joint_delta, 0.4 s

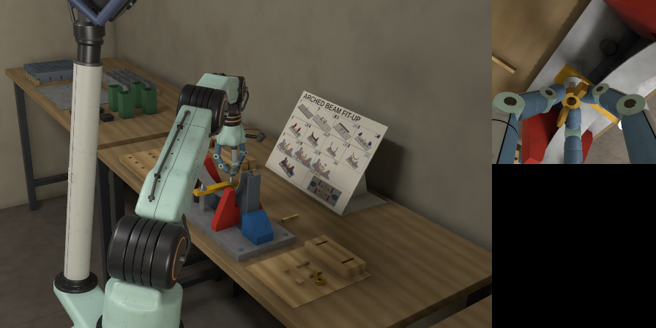R joints -45 53 47 -7 73 -141, 478 479 995, 5 1 -100, -99 -14 -5, 15, tips 0 -18 147, 12 7 147, -14 6 146. Torso joints 282. Base. Camera -413 -840 1706, 53 75 -40, 82 -57 4

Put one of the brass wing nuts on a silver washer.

R500499507501490481485t500515494i487491493m514489491 B500500500
